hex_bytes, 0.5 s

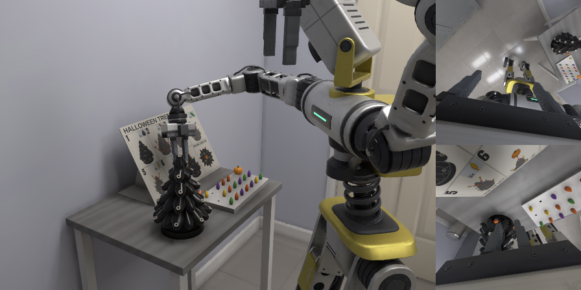R -131 502 1278, 8 94 -32, 83 12 55, 26. L 104 78 691, 0 100 0, -14 0 99, 110. Base. Camera 669, 0 34 94, 100 0 0

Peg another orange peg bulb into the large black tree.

640AF494275DB58AD2C2A800800800800800800000800800800
